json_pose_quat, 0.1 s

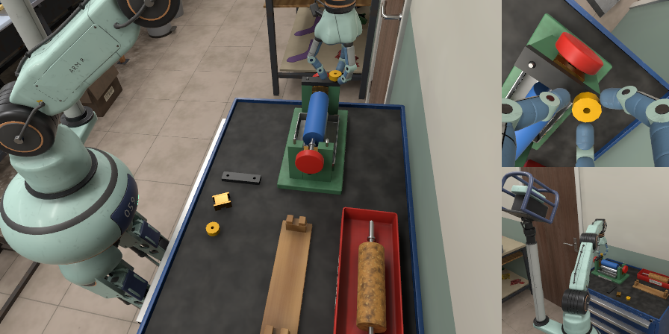R 637 181 1107, 0 0 -100, 100 -2 0, 33, tips 0 -25 147, 21 12 146, -22 12 146. Base. Camera 542 -523 1572, -13 67 -74, 99 6 -12
{"arm": {"position": [0.637, 0.181, 1.107], "rotation": [0.001, 0.716, 0.698, 0.000], "gripper": 0.033, "thumb": [0.000, -0.025, 0.147], "index": [0.021, 0.012, 0.146], "middle": [-0.022, 0.012, 0.146]}, "base": [0.000, 0.000, 0.000]}

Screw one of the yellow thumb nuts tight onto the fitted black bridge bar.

{"arm": {"rotation": [0.001, 0.514, 0.858, 0.001], "gripper": 0.034, "thumb": [0.000, -0.024, 0.147]}}
